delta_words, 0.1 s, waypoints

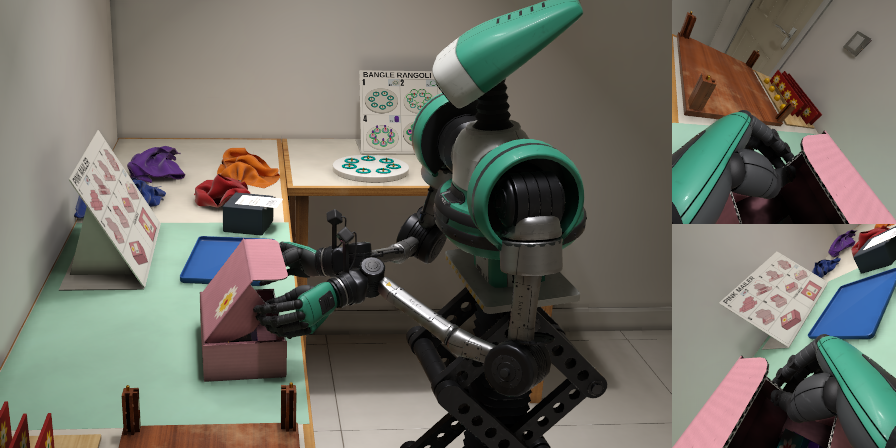R -148 752 1757, -90 25 -35, -36 1 93, 0, tips 16 40 124, 22 54 126, 4 52 124, -12 50 120, -28 49 110. L -116 751 1558, -96 25 12, 12 -1 99, 0, tips 15 -40 124, 21 -55 125, 3 -53 126, -12 -48 120, -28 -51 109. Base. Camera 1688, 1 35 94, 100 -3 0

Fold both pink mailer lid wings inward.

R right 6 down 12 near 2 ccw 1 open 1t498521491i498483493m501497498r500500500l500500500 L right 3 down 12 away 3 cw 1 open 1t502478489i500513495m501507496r500500500l500500500 B500500500
